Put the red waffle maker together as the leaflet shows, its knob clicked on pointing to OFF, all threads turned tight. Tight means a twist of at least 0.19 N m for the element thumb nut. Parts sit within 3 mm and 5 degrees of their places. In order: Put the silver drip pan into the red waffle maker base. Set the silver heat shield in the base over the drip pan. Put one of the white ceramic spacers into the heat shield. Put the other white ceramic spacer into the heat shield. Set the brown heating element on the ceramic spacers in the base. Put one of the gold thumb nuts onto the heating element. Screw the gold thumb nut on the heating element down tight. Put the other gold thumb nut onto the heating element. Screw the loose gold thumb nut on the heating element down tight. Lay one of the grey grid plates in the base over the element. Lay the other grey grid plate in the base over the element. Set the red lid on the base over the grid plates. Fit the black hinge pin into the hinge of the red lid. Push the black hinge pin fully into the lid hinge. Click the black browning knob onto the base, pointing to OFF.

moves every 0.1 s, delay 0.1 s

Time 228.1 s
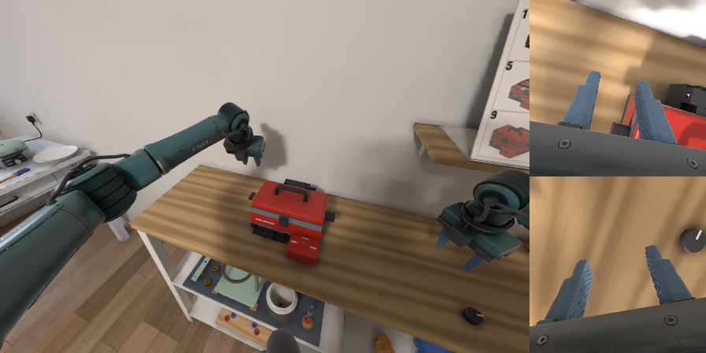C535 R615609320519598506524502403054e631560246 L491590395515587548595500470035e432554315 E504536

B501524500
B501527500
B501530500
B501533500
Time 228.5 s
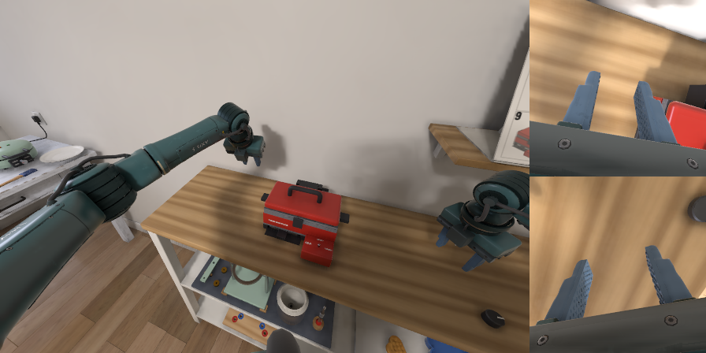C535 R615609320519598507524502403054e630560247 L491590395515587548595500470035e431554315 E504536

B501535499
B502536499
B502537500
B501537500
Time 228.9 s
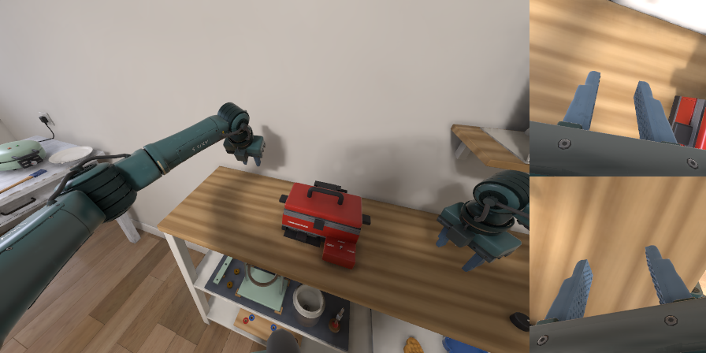C535 R615609320519598507524502403054e632560246 L491590395515587548595500470035e433554315 E504536

B501536500
B501535500
B501533500
B501531500
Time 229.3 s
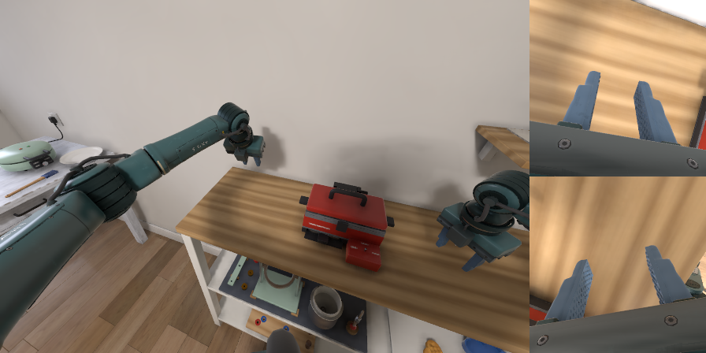C535 R615609320519598506524502403054e632560246 L491590395515587548595500470035e433554315 E504536

B501528500
B501525500
B501522500
B501518500
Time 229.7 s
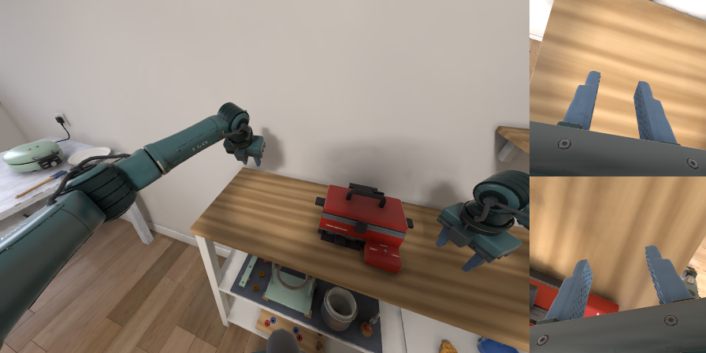C535 R615609320519598506524502403054e630560247 L491590395515587548595500470035e431554315 E504536

B501513499
B500508499
hold
hold
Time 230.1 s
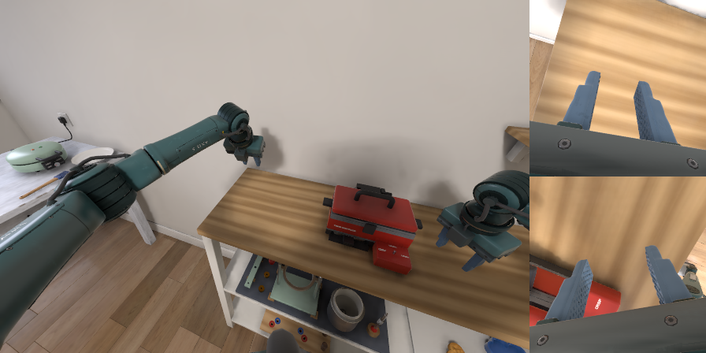C535 R615609320519598506524502403054e631560246 L491590395515587548595500470035e431554315 E504536

hold
hold
hold
R515501493499508500500
